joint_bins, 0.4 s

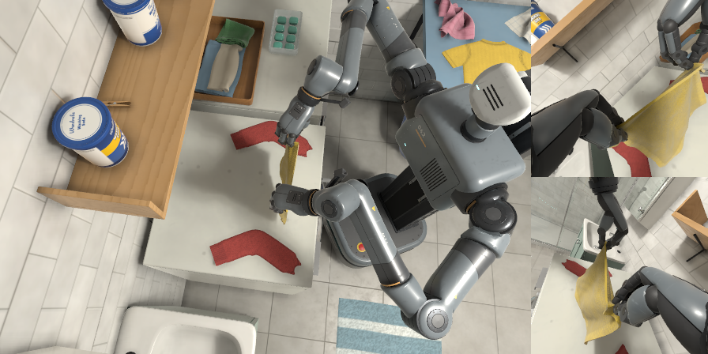R joints 10 100 12 143 90 -58 36, 461 -195 1122, 8 5 -100, 88 46 9, 0, tips 17 45 121, 24 57 124, 6 57 125, -13 51 121. L joints 70 48 -48 119 62 -77 43, 551 -27 1119, 8 -6 -99, -78 61 -10, 0, tips 16 -38 124, 24 -50 125, 6 -50 125, -13 -47 121. Torso joints 637. Base. Camera 692 213 2095, -11 -31 -94, -94 34 0

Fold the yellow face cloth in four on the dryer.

129 128 128 128 128 128 128 0 128 128 128 128 128 128 128 128 128 128 128 128 128 128 128 128 128 128 128 0 128 128 128 128 128 128 128 128 128 128 128 128 128 128 128 128
